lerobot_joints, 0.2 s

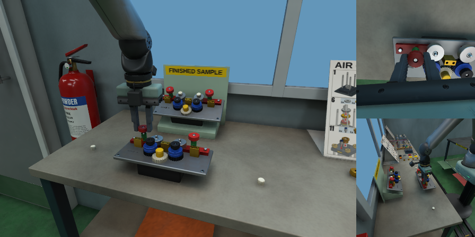R joints -28 34 -20 103 15 46 -7, 543 115 105, 0 0 -100, 13 -99 0, 27. Torso joints 505. Base. Camera 92 -137 345, 87 29 -39, 31 -95 -1
{"j1.pos": -28.0, "j2.pos": 33.7, "j3.pos": -19.8, "j4.pos": 102.9, "j5.pos": 15.1, "j6.pos": 45.9, "j7.pos": -6.8, "grip.pos": 25, "t1.pos": 504.9, "forward.pos": 0.0, "left.pos": 0.0, "turn_left.pos": 0.0}

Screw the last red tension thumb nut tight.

{"j1.pos": -32.8, "j2.pos": 35.1, "j3.pos": -26.3, "j4.pos": 102.7, "j5.pos": 20.3, "j6.pos": 46.8, "j7.pos": 15.6, "grip.pos": 16, "t1.pos": 505.1, "forward.pos": 0.0, "left.pos": -0.1, "turn_left.pos": 0.0}
